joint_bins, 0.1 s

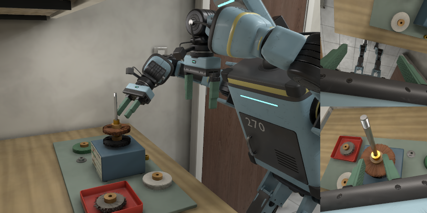R joints 141 64 -106 123 -113 52 48, 561 -243 225, 72 27 -64, 36 -93 0, 39. L joints 144 19 -84 92 118 -104 78, 432 49 325, 0 0 -100, 0 -100 0, 110. Torso joints 416. Base. Camera 876 700 507, -43 -87 -25, -90 44 1

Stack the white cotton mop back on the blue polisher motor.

129 121 127 140 115 139 154 97 128 128 128 128 128 128 128 255 128 128 128 128
